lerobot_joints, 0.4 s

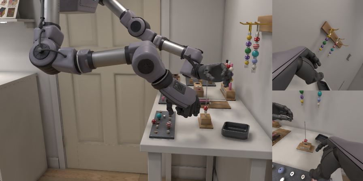R joints 1 30 97 46 -60 17, 492 -364 62, -1 44 -90, 99 -12 -7, 39, tips 15 11 124, 24 86 126, 5 43 74, -11 40 66, -27 38 59. L joints 42 -17 27 100 -43 -51, 619 -186 142, 0 -98 -19, -95 6 -29, 21, tips 15 -29 125, 22 -65 126, 5 -65 125, -12 -65 122, -32 -65 109. Torso joints 620. Base. Camera 481 -1140 338, -17 95 -25, 99 17 -2
{"right_j1.pos": 0.6, "right_j2.pos": 29.9, "right_j3.pos": 97.3, "right_j4.pos": 46.0, "right_j5.pos": -59.7, "right_j6.pos": 16.9, "right_grip.pos": 40, "right_thumb_x.pos": 14.9, "right_thumb_y.pos": 11.3, "right_thumb_z.pos": 124.2, "right_index_x.pos": 24.1, "right_index_y.pos": 86.2, "right_index_z.pos": 125.7, "right_middle_x.pos": 5.0, "right_middle_y.pos": 43.5, "right_middle_z.pos": 73.9, "right_ring_x.pos": -11.3, "right_ring_y.pos": 40.3, "right_ring_z.pos": 65.6, "right_little_x.pos": -27.0, "right_little_y.pos": 37.6, "right_little_z.pos": 59.4, "left_j1.pos": 41.9, "left_j2.pos": -17.5, "left_j3.pos": 27.0, "left_j4.pos": 100.4, "left_j5.pos": -43.1, "left_j6.pos": -51.0, "left_grip.pos": 22, "left_thumb_x.pos": 15.3, "left_thumb_y.pos": -29.0, "left_thumb_z.pos": 124.7, "left_index_x.pos": 22.0, "left_index_y.pos": -64.8, "left_index_z.pos": 125.5, "left_middle_x.pos": 5.0, "left_middle_y.pos": -64.7, "left_middle_z.pos": 125.4, "left_ring_x.pos": -12.4, "left_ring_y.pos": -65.1, "left_ring_z.pos": 121.8, "left_little_x.pos": -31.9, "left_little_y.pos": -65.2, "left_little_z.pos": 109.3, "t1.pos": 620.5, "forward.pos": 0.0, "left.pos": 0.0, "turn_left.pos": 0.0}

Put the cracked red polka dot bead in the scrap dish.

{"right_j1.pos": 5.4, "right_j2.pos": 22.7, "right_j3.pos": 95.2, "right_j4.pos": 37.0, "right_j5.pos": -61.9, "right_j6.pos": 20.0, "right_grip.pos": 18, "right_thumb_x.pos": 14.8, "right_thumb_y.pos": 25.0, "right_thumb_z.pos": 124.3, "right_index_x.pos": 22.5, "right_index_y.pos": 68.8, "right_index_z.pos": 125.7, "right_middle_x.pos": 5.0, "right_middle_y.pos": 43.5, "right_middle_z.pos": 74.1, "right_ring_x.pos": -11.5, "right_ring_y.pos": 40.0, "right_ring_z.pos": 64.9, "right_little_x.pos": -27.3, "right_little_y.pos": 37.5, "right_little_z.pos": 58.7, "left_j1.pos": 42.0, "left_j2.pos": -17.5, "left_j3.pos": 26.8, "left_j4.pos": 100.5, "left_j5.pos": -43.1, "left_j6.pos": -51.1, "left_grip.pos": 21, "left_thumb_x.pos": 15.3, "left_thumb_y.pos": -29.9, "left_thumb_z.pos": 124.2, "left_index_x.pos": 22.0, "left_index_y.pos": -64.7, "left_index_z.pos": 125.1, "left_middle_x.pos": 5.0, "left_middle_y.pos": -64.8, "left_middle_z.pos": 125.4, "left_ring_x.pos": -12.6, "left_ring_y.pos": -65.1, "left_ring_z.pos": 121.8, "left_little_x.pos": -31.8, "left_little_y.pos": -65.5, "left_little_z.pos": 109.3, "t1.pos": 620.5, "forward.pos": 0.0, "left.pos": -0.1, "turn_left.pos": 0.0}
